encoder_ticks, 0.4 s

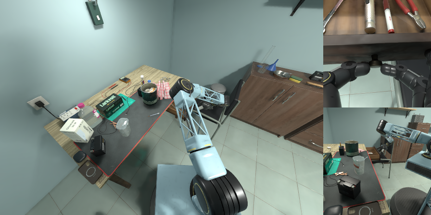R joints -17 78 -64 99 115 94 -48, 797 -134 672, 44 55 -71, 79 -61 2, 18, tips 0 -25 160, 30 100 174, 0 16 160, -30 95 177. Torso joints 349. Base. Head 2 48. Camera 19 206 1499, 67 2 -74, 3 -100 0
1858,2934,1325,3175,3351,3116,1507,18,0,-25,160,30,100,174,0,16,160,-30,95,177,349,0,0,2048,2070,2595

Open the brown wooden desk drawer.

1858,2934,1326,3175,3351,3115,1507,16,0,-26,160,30,98,175,0,16,161,-30,94,177,349,0,0,2048,2071,2595
